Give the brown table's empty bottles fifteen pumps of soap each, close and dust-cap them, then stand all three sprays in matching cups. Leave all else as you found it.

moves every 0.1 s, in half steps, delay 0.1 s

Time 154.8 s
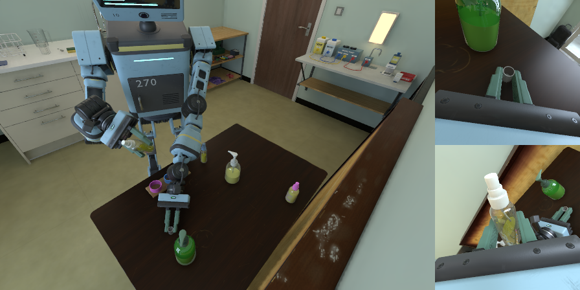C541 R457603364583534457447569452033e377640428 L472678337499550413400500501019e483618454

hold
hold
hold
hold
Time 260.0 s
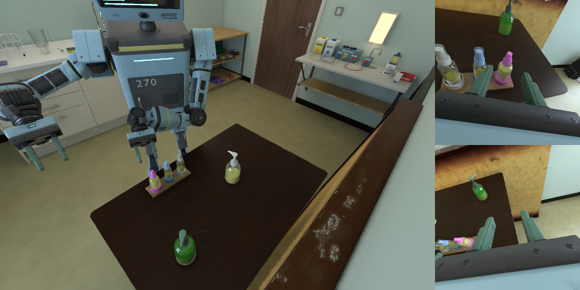C541 R396607349558557442429500429047e311602430 L441650399541540418411500455052e481650484

done
